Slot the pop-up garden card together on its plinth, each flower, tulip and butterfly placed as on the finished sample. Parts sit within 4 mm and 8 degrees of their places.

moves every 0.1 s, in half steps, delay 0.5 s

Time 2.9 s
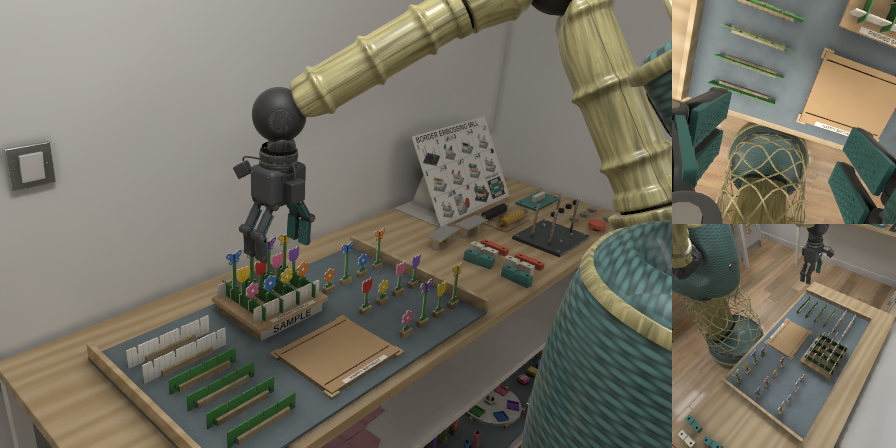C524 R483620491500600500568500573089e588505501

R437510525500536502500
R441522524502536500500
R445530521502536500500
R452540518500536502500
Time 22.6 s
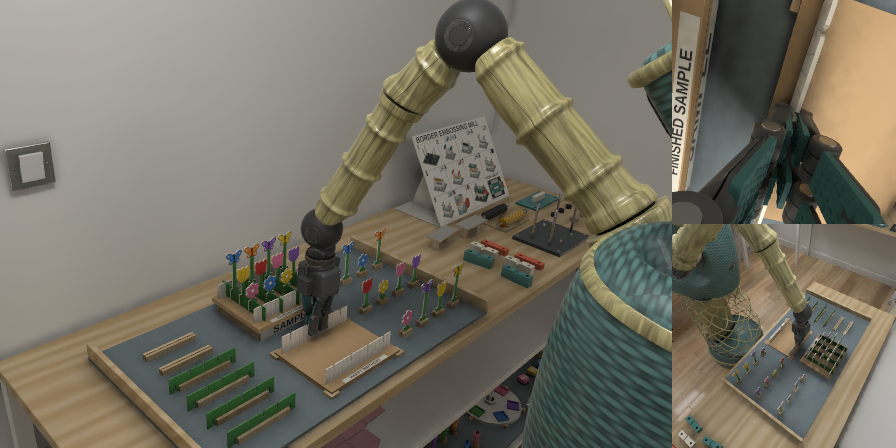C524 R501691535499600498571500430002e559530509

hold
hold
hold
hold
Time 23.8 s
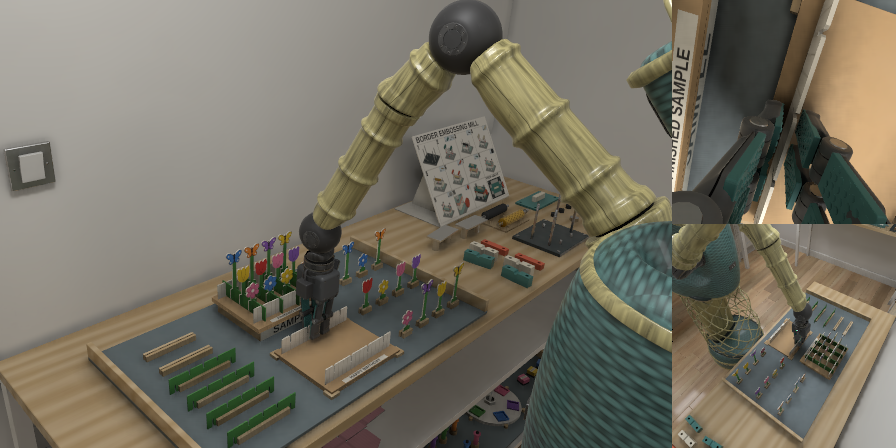C524 R501692535500600501571501430014e556530505

R498438498500500500510
R482422487e528458475
R461428472e515468467
R434458456e483492460
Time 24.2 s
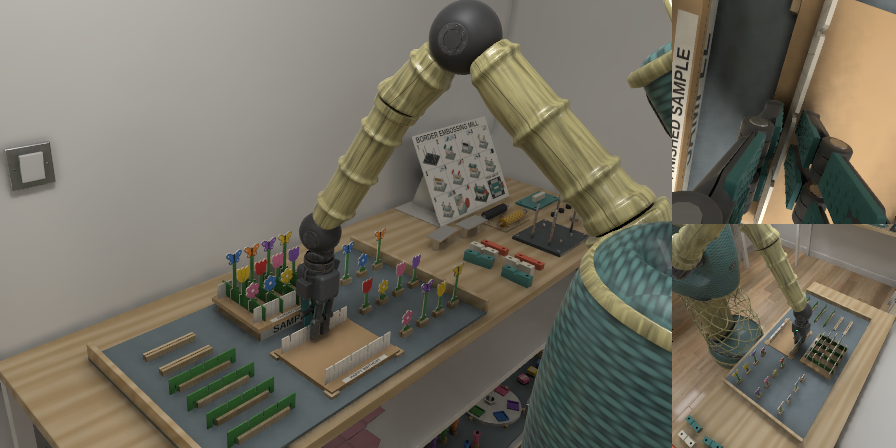C524 R501692535500600501571501430014e556530505

R414488443
R404502437
R406502436
R407500438e451532461
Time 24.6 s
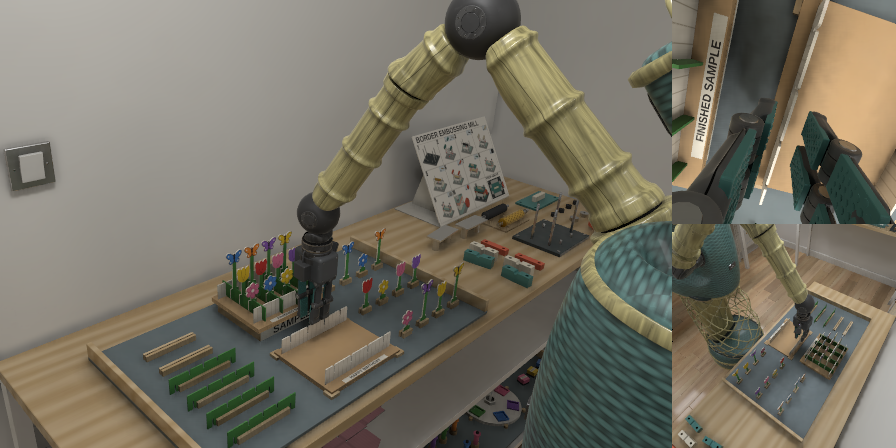C524 R498678533499600501571501430024e560524502

R407502438
R404506437
R409514438
R416522443
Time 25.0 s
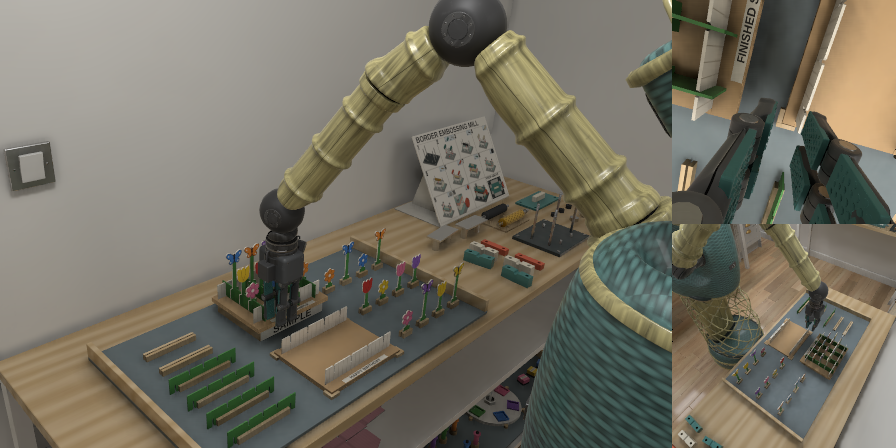C524 R480675521500600501571501430024e553525492

R429534451e458552493
R455542471e473546521
R480542489498500502500
R496526499
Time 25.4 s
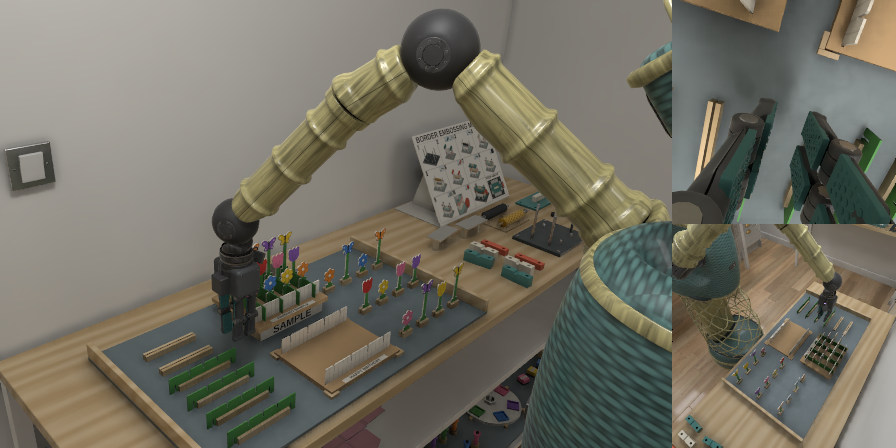C524 R460676508500600501571501430024e542532482

hold
hold
hold
R500514502
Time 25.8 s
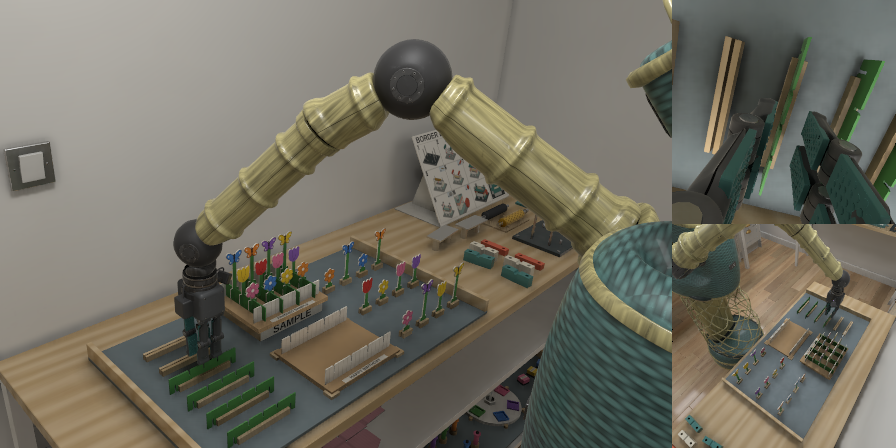C524 R447684499500600501571500430024e533543479

R500530500500500500490
R500534498
R500526500
R500512502
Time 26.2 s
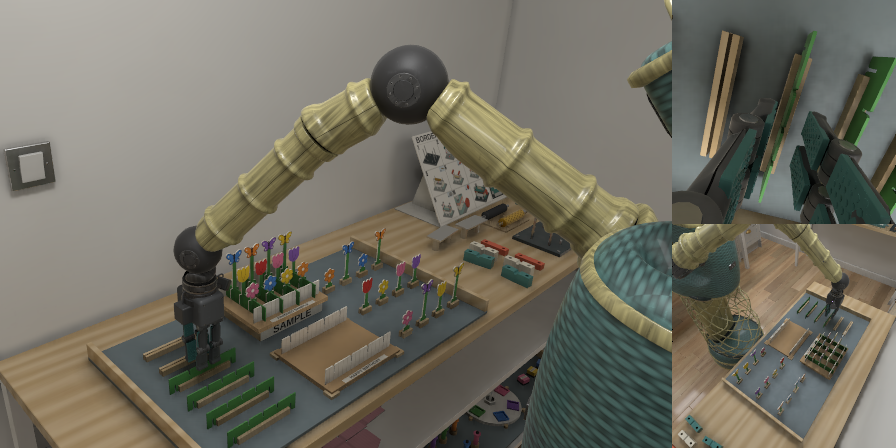C524 R446686499500600500571501430024e532545480

hold
hold
R500500498500500500486
hold
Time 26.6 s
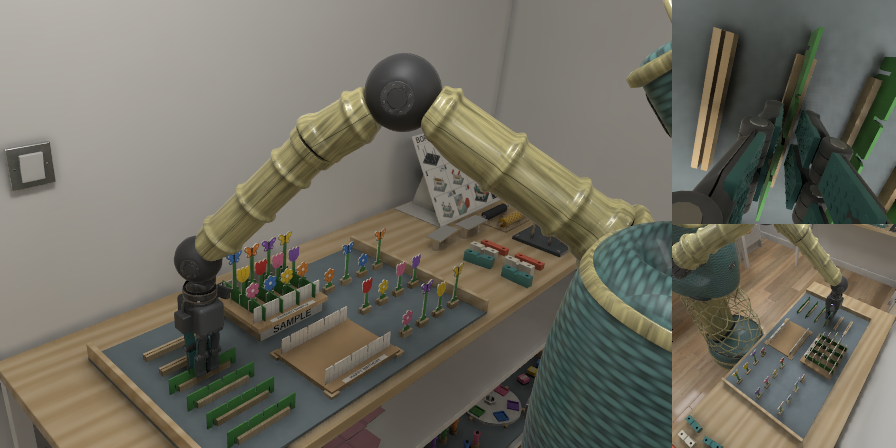C524 R446692499500600500571500430014e530548480

hold
hold
hold
hold
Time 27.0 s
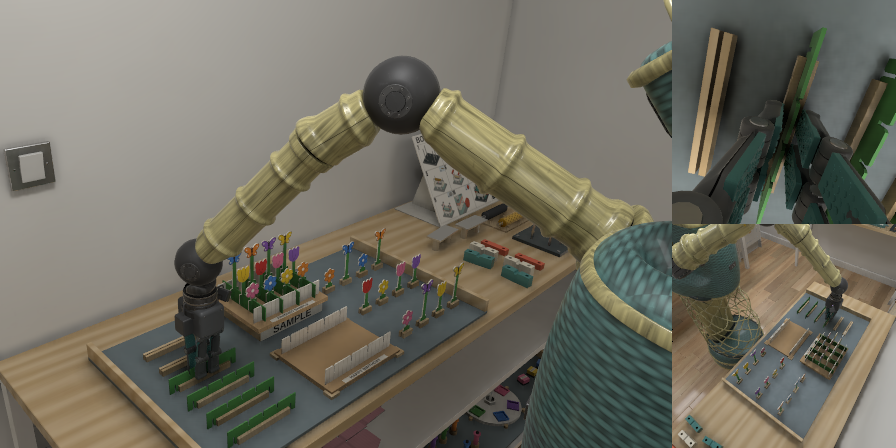C524 R446692499500600500571501430014e530549481

R502470500500498500500
R504444501500494500500
R512434502500482500500
R525444504500468500500e536458524
R534460507500464500500e538462534
R542474509500464498500
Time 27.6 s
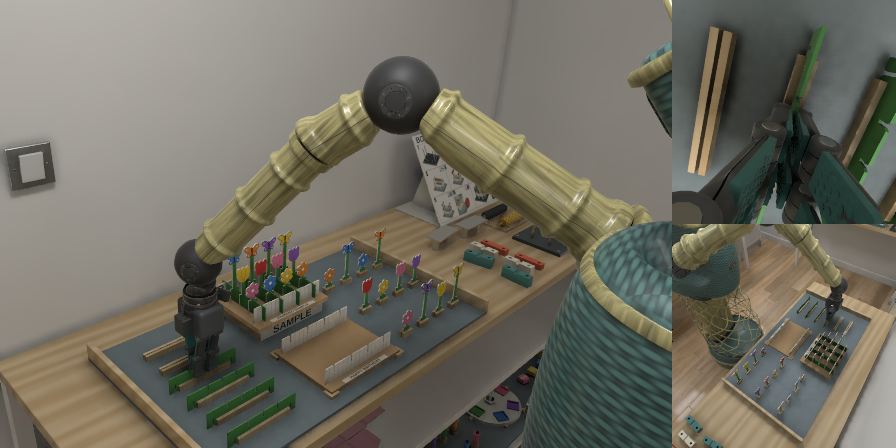C524 R446692499500600500571500430002e529549481

R544482509500464498500
R542486509500464500500
R542492509500462500500
R542496507500464498500
